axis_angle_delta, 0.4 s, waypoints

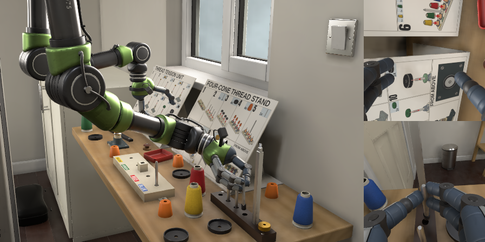R 481 -300 108, 12 -94 -33, -99 -12 -1, 1, tips 0 -9 144, 12 9 146, -12 9 147. L 463 300 152, 64 0 -77, -77 0 -64, 81, tips 0 50 146, 12 -48 147, -12 -48 147. Base. Camera 28 -1095 513, 33 90 -27, 94 -34 1

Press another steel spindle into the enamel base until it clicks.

right position: -8.4 11.3 8.7; rotation: 0.12 -0.05 0.99 28.1; gripper: 0.0; thumb: 0.0 1.4 -0.7; index: 0.0 -1.2 -0.5; middle: 0.0 -1.3 -0.6
left position: -0.1 0.0 0.1; gripper: 8.1; thumb: 0.0 0.0 0.0; index: 0.0 0.0 0.0; middle: 0.0 0.0 0.0
base: 0.0 0.0 0.0
